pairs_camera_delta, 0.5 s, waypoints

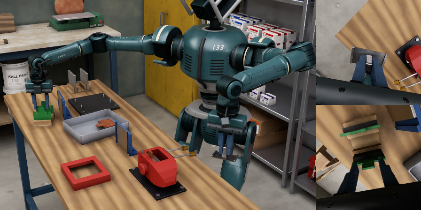R -530 5 1979, 0 92 39, 100 -3 7, 42. L 209 140 1349, 1 92 39, -90 -16 41, 13. Base. Camera 865, 0 -92 -39

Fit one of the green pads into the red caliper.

R: position x=+0 y=+11 z=+5 rotation rx=-0.4 ry=+0.0 rz=-0.3 | L: position x=+0 y=+0 z=+0 rotation rx=+0.3 ry=+0.0 rz=+0.2 grip=-13 | base forward=+0 left=+0 turn_left=+0.0
